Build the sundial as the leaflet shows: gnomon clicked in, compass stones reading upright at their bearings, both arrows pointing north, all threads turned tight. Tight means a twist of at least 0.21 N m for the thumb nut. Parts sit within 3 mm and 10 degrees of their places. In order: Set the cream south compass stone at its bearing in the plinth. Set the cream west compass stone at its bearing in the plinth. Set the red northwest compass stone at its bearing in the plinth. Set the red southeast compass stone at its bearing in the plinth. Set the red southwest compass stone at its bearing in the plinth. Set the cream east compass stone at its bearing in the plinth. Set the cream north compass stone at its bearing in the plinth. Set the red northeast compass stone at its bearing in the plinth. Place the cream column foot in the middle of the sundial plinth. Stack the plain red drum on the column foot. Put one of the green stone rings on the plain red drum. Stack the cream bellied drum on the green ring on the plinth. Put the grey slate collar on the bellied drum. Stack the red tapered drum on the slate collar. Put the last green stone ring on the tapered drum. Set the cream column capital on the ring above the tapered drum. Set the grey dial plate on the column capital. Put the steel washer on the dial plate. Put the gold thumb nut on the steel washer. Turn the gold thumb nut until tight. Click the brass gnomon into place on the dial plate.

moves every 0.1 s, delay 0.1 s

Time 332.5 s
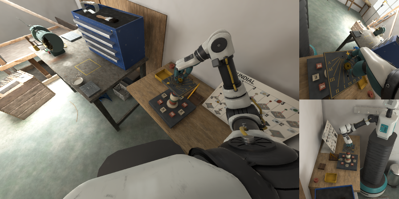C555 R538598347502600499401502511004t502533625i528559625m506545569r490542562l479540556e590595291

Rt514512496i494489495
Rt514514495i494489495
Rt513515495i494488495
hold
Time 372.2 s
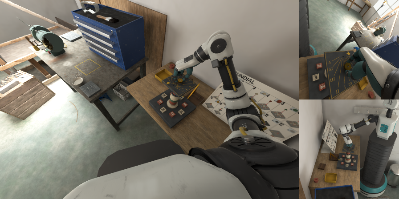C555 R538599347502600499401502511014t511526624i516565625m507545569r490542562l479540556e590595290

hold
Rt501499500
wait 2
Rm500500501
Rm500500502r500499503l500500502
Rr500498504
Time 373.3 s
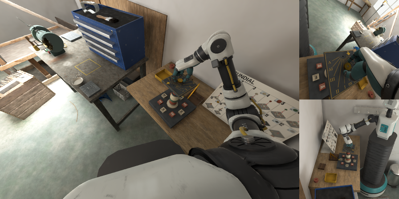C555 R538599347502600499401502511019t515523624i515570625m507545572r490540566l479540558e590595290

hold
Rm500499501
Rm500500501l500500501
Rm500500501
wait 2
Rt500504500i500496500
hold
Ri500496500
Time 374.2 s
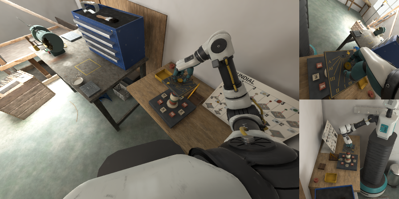C555 R539599347502600499401502511016t515525624i515568625m507544574r490540566l478539560e590595290

Rt500503500i500501500
Rt500505499i500494499
Rt502520494i503479493m500500498r500501498l501500498
Rt504533486i506466485m500500497r500500497
Rt504536484i507463482m500500497r500500497l501500497
Rt503536483m500500497r500500497
Rm500500497r500500497l501500498
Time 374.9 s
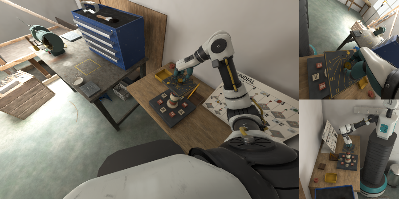C555 R538599348502600499401502511010t516529624i515565625m507544570r490540562l479539557e590595290

Rt503536483m500500497r500500497l500500498
Rm500500497r500500497l500500498
hold
Rm500500497r500501497l500501498
hold
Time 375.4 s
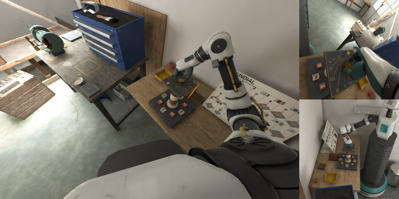C555 R538599348502600499401502512010t516530624i515565625m507544566r491540559l479540554e590595290

Rm500500497l500501498
R498498498
Rt502536483m500501498r499501499l500501498
hold
hold
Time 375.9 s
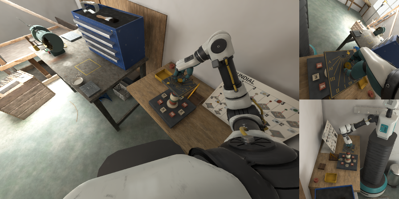C555 R538599347502600499401502512010t516529624i515565625m507545562r490541556l478541551e590595290

R498498498500504500500r500502499
R498498498500509500500
R499498498500511500500
R498498499500509499500
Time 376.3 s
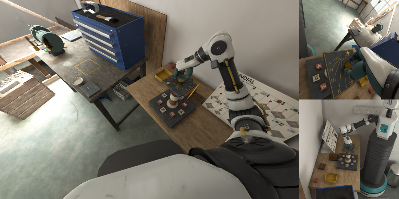C555 R538599347502600498402502521010t514530623i515565625m507545562r490543556l478542551e593594288

R498498499500509499500
R498498500500509500500
R499498499500509500500
R499498500501508500500
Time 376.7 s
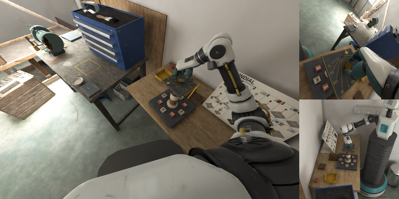C555 R538599347502600498406503533010t511530623i516565625m507545562r490543556l478542551e595594286

R499498500501508500500t509536483
R499498500500509500500
R499498500500509500500
R499498500500509499500
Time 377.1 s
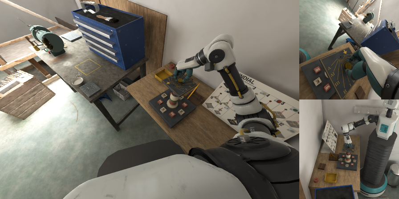C555 R538599347501600498410502544010t510530623i516564625m507545562r490543556l478542551e597593284

R499498500500509499500t512536483
R499498500500509500500
R499498500500509500500
R500498500500509500500
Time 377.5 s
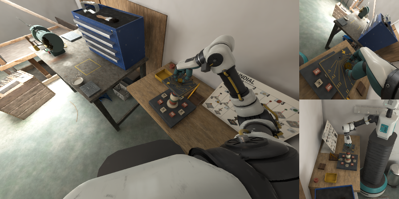C555 R538599347501600498415502553010t509530623i516564625m507545562r490543556l478542551e598593283

R499498500500507499500t514536483
R499498500500505499500
R499498500500504499500
R499498500500504500500
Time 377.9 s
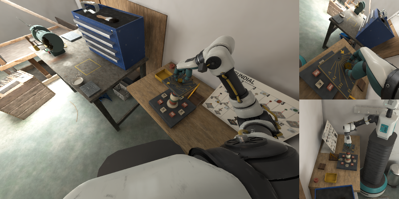C555 R538599347502600498420503560010t511530623i516564625m507545562r490543556l478542551e598594282

R499498499500503500500t514537483i506465483
R499498499500503500500
R499498499500503499500
R499498499500503499500
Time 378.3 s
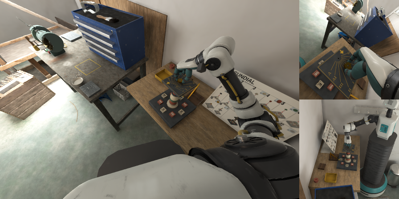C555 R538599347501600497422502563010t513530624i515565625m507545562r490543556l478542551e598594281

R499498499500504500500
R499498499500504500500
R499498499500504500500
hold
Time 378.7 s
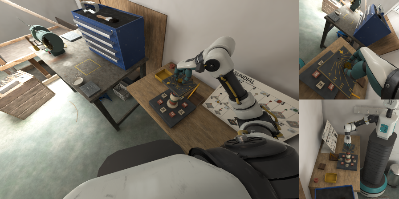C555 R538599347501600497425503566010t514530624i515565625m507545562r490543556l478542551e598594281

R499498499500503500500
R499498499500504499500
R499498499500504499500
R499498499500504500500
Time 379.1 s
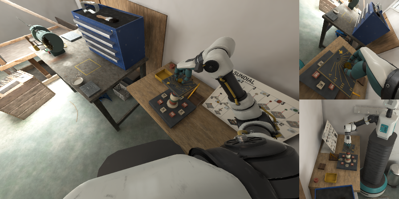C555 R539599347501600497428503569010t515530624i515565625m507545562r490543556l478542551e597595281

R499498499501503500500
R499498499500504500500
R499498499500506500500
R499498499500508500500
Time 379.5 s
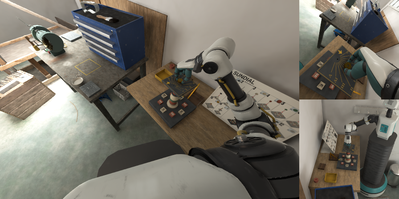C555 R539599347501600497432502573010t515530624i515565625m507545562r490543556l478542551e597596281

R498498499500509499500
R498498499500509499500
R499498499500509499500
R499498499500509500500
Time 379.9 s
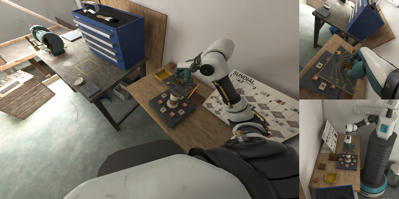C555 R539599347501600497441503581010t515530624i515565625m507545562r490543556l478542551e592600281

R499498499500507500500
hold
hold
Rt508528489i505473489
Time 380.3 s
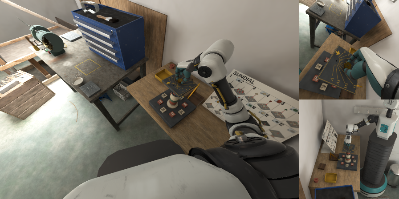C555 R539599347500600497445502584010t515530624i515565625m507545562r490543556l478542551e591602282

Rt503510497i501490497
Rt500499500i500501500
Rt500497500i500503500
Rt500495500i500504500
Rt500491500i500507500m500499505r500498504l500499504
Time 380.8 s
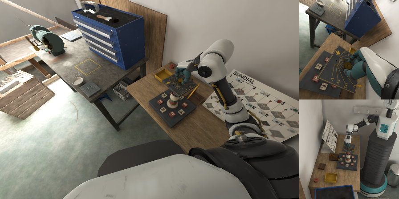C555 R539599347501600497446503584015t515527624i515569625m507545562r490543556l478542551e591602282

Rt500494500i500507500m500498507l500499503
Ri500502500m499499508r500498507l501498505
Ri500498500m499500506r500500504l500500503
Rm500500505r500500504l500500503
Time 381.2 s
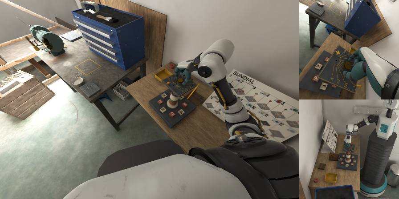C555 R539599347501600497446503584023t515521624i515574625m506543570r490541562l478540555e590602282

Rm500500502l500500503
Rt500501501m500500502r500500502l500500502
Rr500500502
Rl501500501
Rr500499501
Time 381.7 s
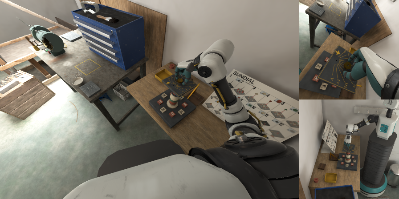C555 R539599347501600497446503584021t515521625i515572625m506543574r490541566l479540559e590602282

R498499500
R497499501l500499501
hold
hold
R498499500
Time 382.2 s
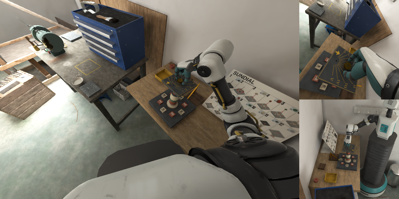C555 R538599347501600497446503584021t515522625i515572625m506543574r490540566l479539560e589603282

hold
hold
R498499500500494500500
R498499500500487500500
R498499500500478500500
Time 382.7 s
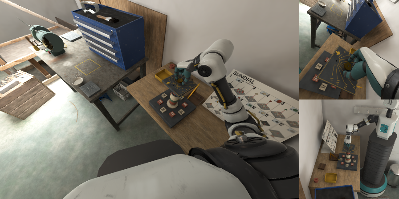C555 R538599348501600497442503581021t515522625i515572625m506543574r490540566l479539560e590602282

R498498499500472500500
R498498500500467500500
R498498500500465500500
R497499500500467500500
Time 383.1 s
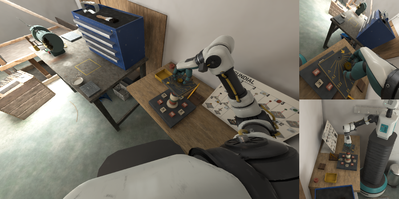C555 R538599347502600498412503546021t515522625i515572625m506543574r490540566l479539560e596594284

R498499500500472500500
R498499500500480500500
R499498500500487500500
R499498499500493500500
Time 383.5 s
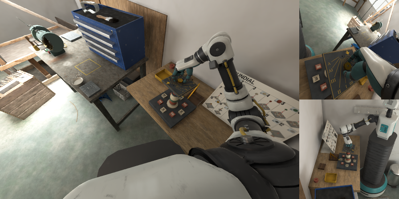C555 R538599347503600499402503519021t515522625i515572625m506543574r490540566l479539560e592595288

hold
hold
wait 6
R500498499t500506500i500495500
hold
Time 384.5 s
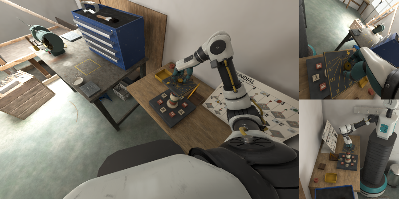C555 R538599348503600499401503515021t515522625i515572625m506543574r490540566l479539560e590595290

Rt500506500i500495500
R498499499t500505500i500495500
Rt500501500i500495500
Rt501515495i502487496m500500499r500500499l500500499
Rt503530488i504474489m500500497r500500497l501500497
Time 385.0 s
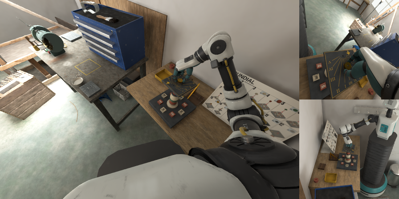C555 R538599347503600499401503515013t515527625i515567626m506543574r490540566l479539560e591595290

Rt505540481i507464482
Rm500500497r500500497l501501497
Rt506539482m500500497r500500497l501500497
Rm500500497r500500497l501500498
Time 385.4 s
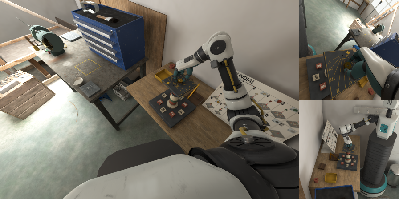C555 R538599347503600499401503516009t514530624i515565625m506543570r490540562l479539556e590595289

Ri507464482m500500497r500500497l500500498
hold
R498498498500501500500m500500497r500501497l500500498
R498498498500505500500
R498498498500509500500t506539481m500500497l500501498
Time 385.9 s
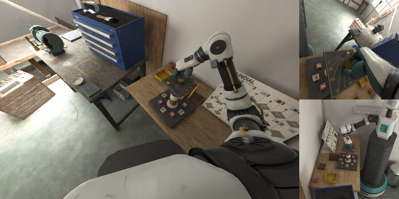C555 R538599348503600499401503516010t514529624i515565625m507543567r491540559l479539554e591595289

R498498497500510500500
R498498498500510500500m500501498r499501499
R498498498500509500500
R498498499500509500500t510539481m500501499r499501499l500501499
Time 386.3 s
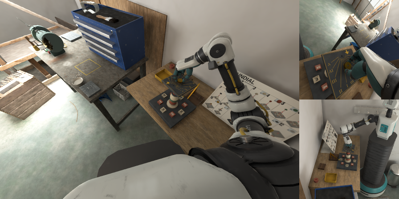C555 R538599347502600498404503528009t511530624i516565625m507544564r490541557l479540552e593594287

R498498499500509500500
R498498499501509500500
R498498499501509500500t512539481r500502499
R498498498500508500500
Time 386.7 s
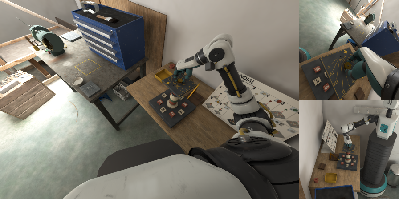C555 R538599347502600498408502540009t510530624i516564625m507545563r490542556l478541551e596594285

R498498499500506500500
Rt515539481i506465483
hold
hold
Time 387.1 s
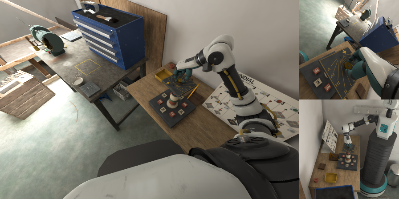C555 R538599347501600498412502547010t511530624i516564625m507545563r490543556l478541551e597593283

R499498500500503499500
R499498500500507499500
R498498499500509500500
R498498499500510500500
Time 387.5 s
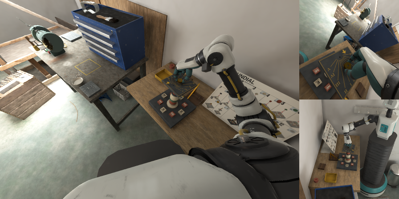C555 R538599347502600498414503552010t512529624i516564625m507545563r490543556l478541551e597593283

R499498499500509500500
R499498500500509500500
R499498500500509500500
R499498500500510500500
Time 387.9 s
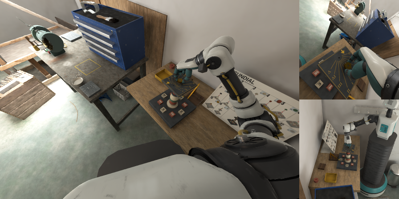C555 R538599347501600498420502560010t512530624i516565625m507545563r490543556l478541551e598594282

R499498500500510499500t514539480i506466483
R498498499500509499500
R498498499500506500500
R498498499500503500500
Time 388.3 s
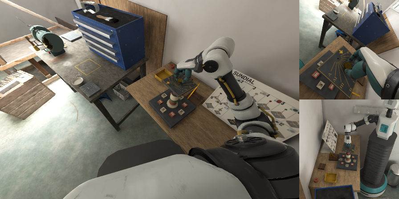C555 R538599347501600498428503570010t512530624i517565625m507545563r490543556l478541551e596596281

hold
Rt515539481i505465483
hold
R498498500500502500500
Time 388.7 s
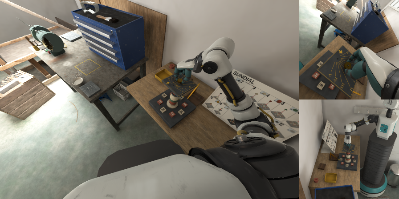C555 R538599347501600498430502571010t512530624i517565625m507545563r490543556l478541551e596596281

R498498500500506500500
R498498499500509499500
R498498499500510499500
R498498499500509500500
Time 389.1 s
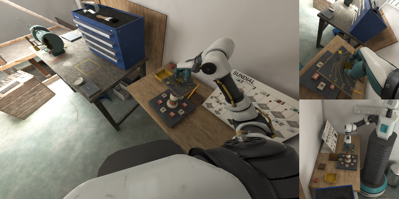C555 R538599347501600498435503576010t514530624i516565625m507545563r490543556l478541551e593599282

R498498499500509500500
R498498499500510500500
R498498500500510499500t514539480
R498498500500510499500
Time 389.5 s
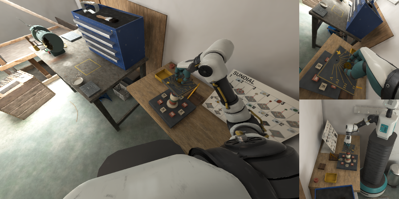C555 R538599347500600497444502583010t514530624i516565625m507545563r490543556l478541551e591602282

R498498500500509500500
R498498499500509500500
R498498499500509500500
R498498499500508499500
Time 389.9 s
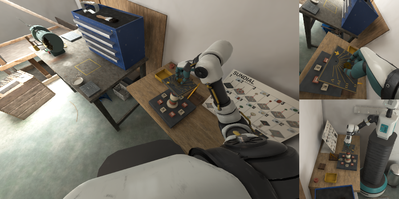C555 R538599347500600497455502589010t516530624i516565625m507545563r490543556l478541551e582608283

hold
hold
R498498500500501500500
hold
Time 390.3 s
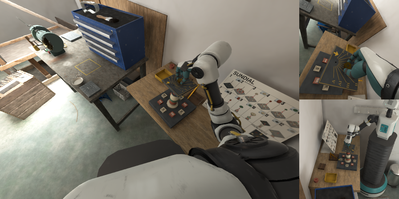C555 R539599347501600497459503591010t517529624i516565625m507545563r490543556l478541551e579610284

hold
R498498499500505500500
R498498499500508500500
R498498499500507500500
